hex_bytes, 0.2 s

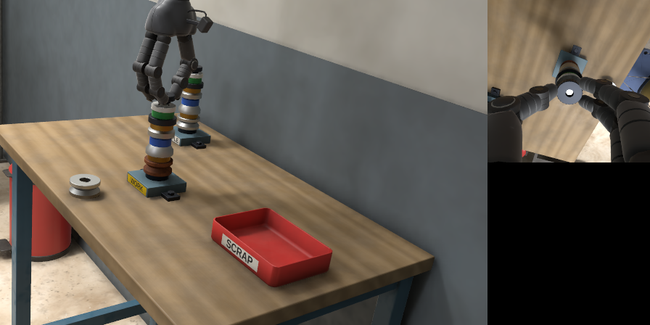R -111 293 1131, 0 100 0, -58 0 -81, 30, tips 0 -28 177, 15 24 177, -15 26 178. Camera 497, 5 35 94, 99 -14 0

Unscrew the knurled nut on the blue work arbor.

8018067FE7EF80527FE608007F380180080E802800800800
